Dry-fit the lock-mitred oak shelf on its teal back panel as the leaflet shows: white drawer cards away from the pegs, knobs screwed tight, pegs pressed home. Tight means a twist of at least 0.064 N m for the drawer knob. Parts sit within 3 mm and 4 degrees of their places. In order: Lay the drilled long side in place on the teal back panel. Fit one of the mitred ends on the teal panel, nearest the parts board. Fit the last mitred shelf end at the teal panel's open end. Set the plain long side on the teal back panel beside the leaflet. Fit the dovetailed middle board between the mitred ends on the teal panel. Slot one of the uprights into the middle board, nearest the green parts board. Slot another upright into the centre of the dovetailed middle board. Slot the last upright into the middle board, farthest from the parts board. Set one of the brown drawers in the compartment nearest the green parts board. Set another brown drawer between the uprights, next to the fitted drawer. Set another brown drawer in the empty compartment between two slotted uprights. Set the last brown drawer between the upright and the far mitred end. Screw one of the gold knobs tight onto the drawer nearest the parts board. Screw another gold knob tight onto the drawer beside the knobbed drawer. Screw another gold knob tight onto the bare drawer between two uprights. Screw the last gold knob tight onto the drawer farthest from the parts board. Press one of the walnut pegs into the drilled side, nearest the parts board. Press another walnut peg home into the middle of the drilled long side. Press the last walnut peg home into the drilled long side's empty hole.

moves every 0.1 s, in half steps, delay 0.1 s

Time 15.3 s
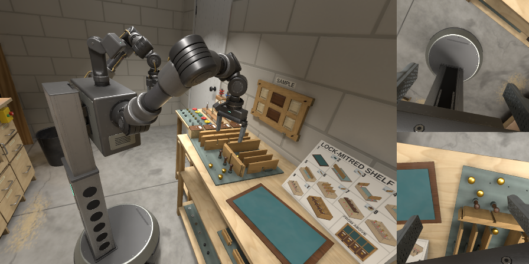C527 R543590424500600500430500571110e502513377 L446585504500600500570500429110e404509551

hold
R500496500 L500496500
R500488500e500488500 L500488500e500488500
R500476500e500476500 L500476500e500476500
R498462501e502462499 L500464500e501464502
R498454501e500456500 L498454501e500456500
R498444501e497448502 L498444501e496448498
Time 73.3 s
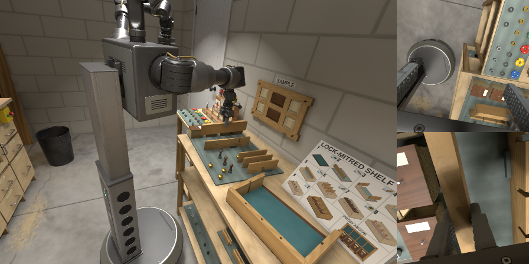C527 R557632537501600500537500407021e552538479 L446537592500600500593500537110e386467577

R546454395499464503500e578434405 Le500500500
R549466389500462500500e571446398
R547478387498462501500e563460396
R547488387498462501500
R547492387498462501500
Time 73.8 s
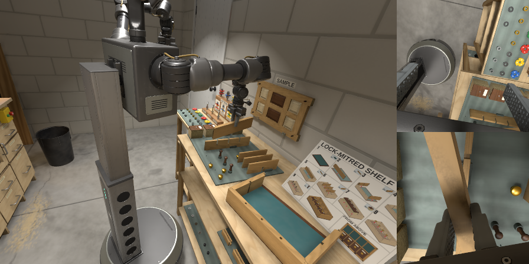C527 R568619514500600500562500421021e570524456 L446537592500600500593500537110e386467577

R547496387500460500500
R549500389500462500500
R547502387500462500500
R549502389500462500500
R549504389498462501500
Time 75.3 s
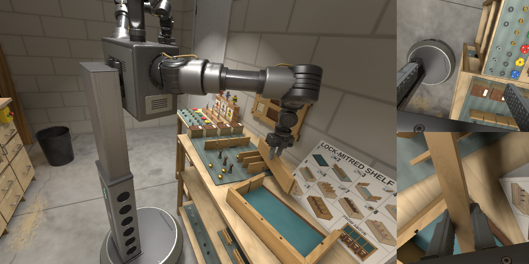C527 R605621430500600500599500514021e579523383 L446537592500600500593500537110e386467577

R545504391500462500500
R544504396500464500500
R541506406497468499500
R537510418497472499500
R527518436499476498500
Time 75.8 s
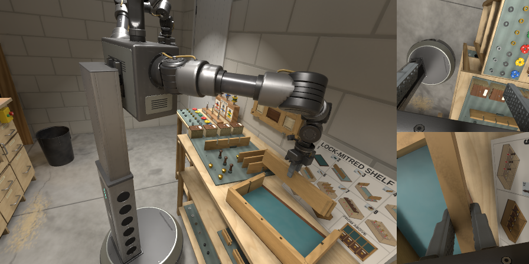C527 R617623404499600500590500544021e574525370 L446537592500600500593500537110e386467577

R519524456500484500500
R511522473500490500500
hold
hold
R498496501
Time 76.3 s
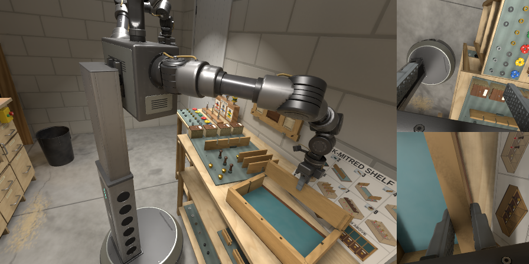C527 R621628394499600500583501555021e574528369 L446537592500600500593500537110e386467577

hold
hold
hold
R498496501
hold
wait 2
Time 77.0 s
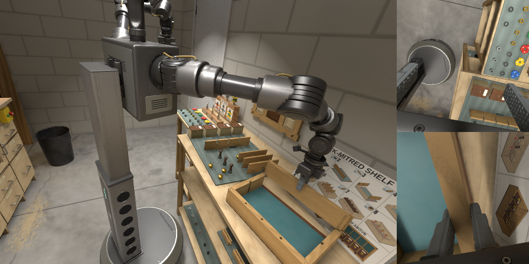C527 R621628394500600500583500555021e574528369 L446537592500600500593500537110e386467577

R498498501
R499504503
R499508503
R501508502
R500508500
R497508499
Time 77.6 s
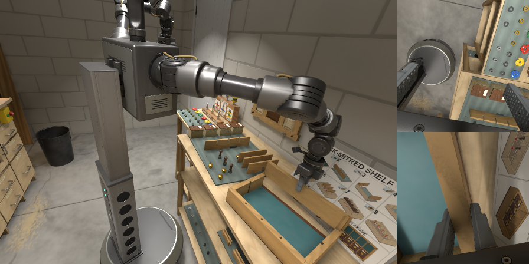C527 R621630394500600500583500555021e574529370 L446537592500600500593500537110e386467577

R497506499
hold
hold
hold
R498516501
R498534501
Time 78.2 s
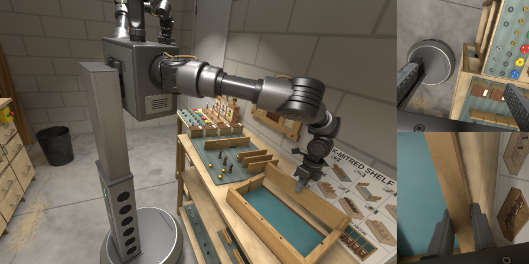C527 R621631394499600500583501555021e575529370 L446537592500600500593500537110e386467577

R500550500499500498500
R503554501
R501550502
R500544500
R498534501
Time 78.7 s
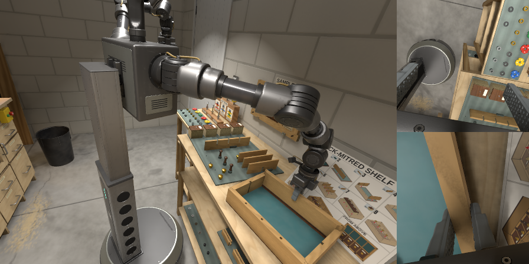C527 R621643394500600499583500555021e576535374 L446537592500600500593500537110e386467577

R500524500
R500512500
R500502500
hold
hold
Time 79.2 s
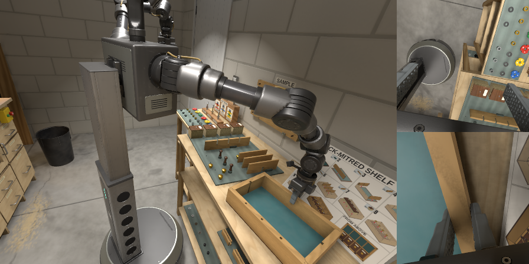C527 R621648394500600500583500555021e577539376 L446537592500600500593500537110e386467577

hold
R500498500
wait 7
R500500500500500500510
R500500500500500500506
hold
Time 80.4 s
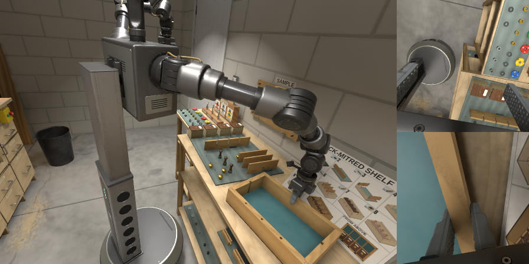C527 R621648394500600500583500555022e577539376 L446537592500600500593500537110e386467577

hold
R498494501
R497478499
R498456501
R498438504500502500500
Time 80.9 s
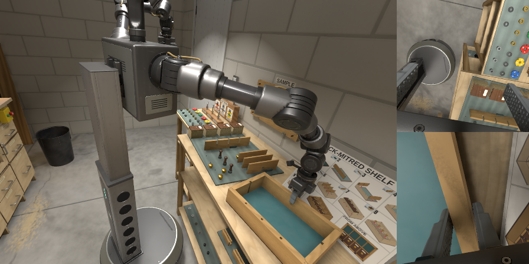C527 R621647394500600500583500555027e576538376 L446537592500600500593500537110e386467577

R494430513500506500500
R483444535500516500500
R471462558500524500500
R461482579500534500500
R458492588500538500500
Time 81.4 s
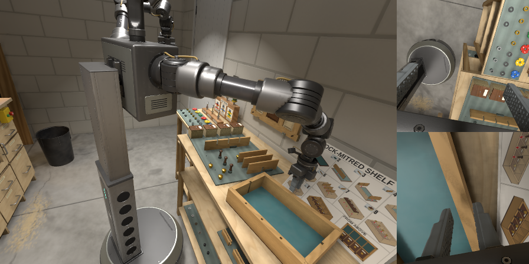C527 R618633400501600500588500547027e575531371 L446537592500600500593500537110e386467577

R455498592501540502500
R454500593501540502500
R453502596500542500500
R452502594500542500500e520502556
R453502596500544500500
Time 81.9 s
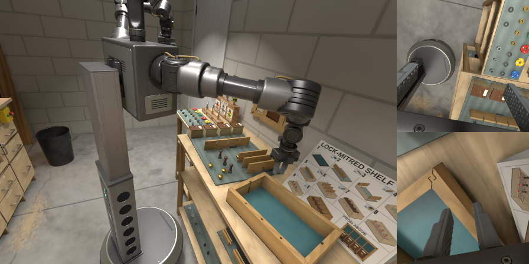C527 R607633422500600500599500516027e578532379 L446537592500600500593500537110e386467577

R453500596501542502500
R453502596501542502500
R453502596500542500500
R454502593500544500500
R455500595500542500500
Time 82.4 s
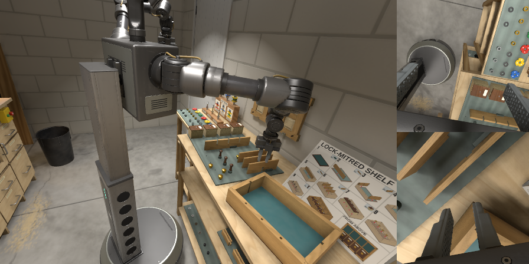C527 R597633443500600500599500484027e582534395 L446537592500600500593500537110e386467577

R454502593500542500500
R453502596502542499500
R454502593500542500500e497510586
R453500596500542500500e493506591
R453500596500542500500
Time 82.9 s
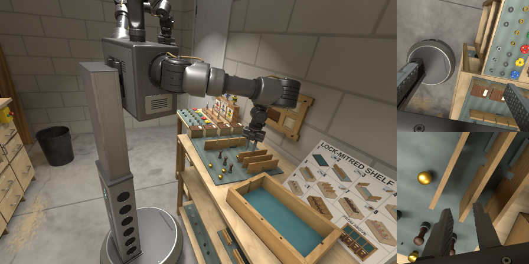C527 R584634469500600500585500447027e582537415 L446537592500600500593500537110e386467577

R453500596500542500500
R455502595500542500500
R455502595502542499500
R454504590502542499500
R457504586500538500500e466502587
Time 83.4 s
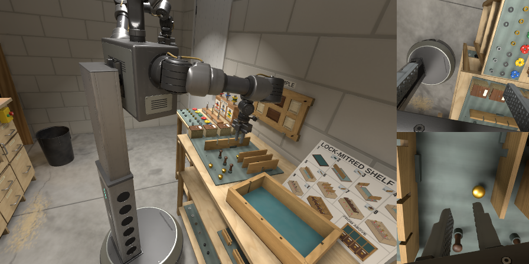C527 R573634492500600500561500421027e578541437 L446537592500600500593500537110e386467577

R462508576500534500500e466496583
R468512567500530500500e466504568
R477522549502522499500e473516549
R485528532500514500500
R494522513
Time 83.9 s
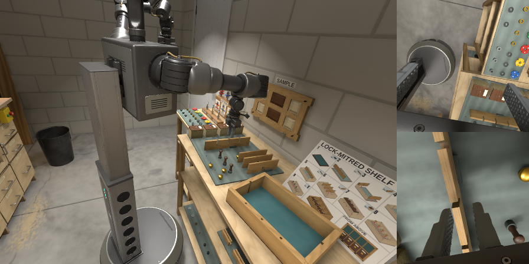C527 R564637510500600500537500407027e570542455 L446537592500600500593500537110e386467577

R498508504
hold
hold
R500500500
R500510500
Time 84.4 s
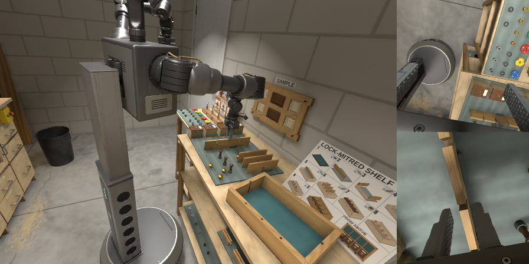C527 R563639512500600499534499406027e568544458 L446537592500600500593500537110e386467577

R500524500
R500534500
R502536499
R502532499502502499500
R502528499
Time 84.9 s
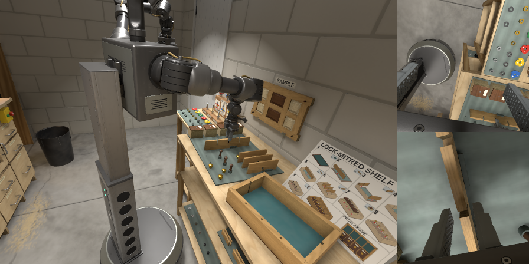C527 R563645512500600499534499406027e567548458 L446537592500600500593500537110e386467577

hold
R498506501
hold
hold
hold
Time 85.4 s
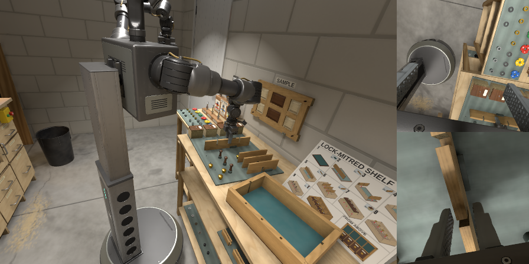C527 R563649512500600500534500406027e566550459 L446537592500600500593500537110e386467577

R502500499500500500473
hold
hold
hold
hold
hold
